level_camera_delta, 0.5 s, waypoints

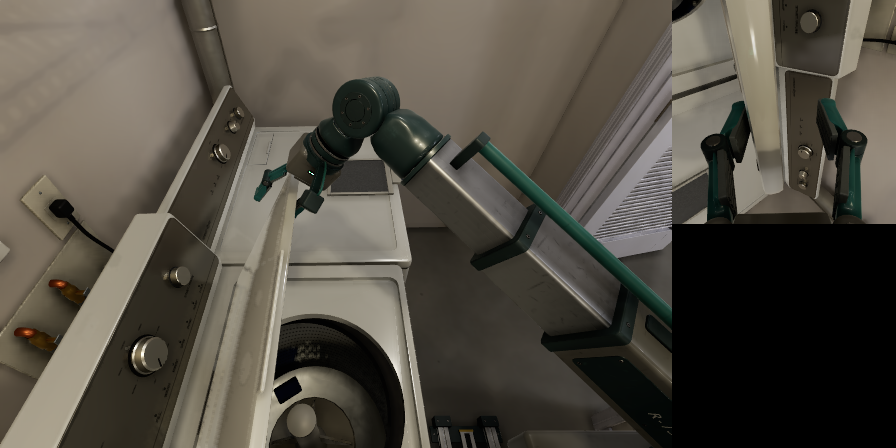R -108 383 409, -63 78 7, -78 -63 0, 55. Base. Camera 1669, -2 74 68, 100 2 0

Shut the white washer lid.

R614580498493492517499 B500500500
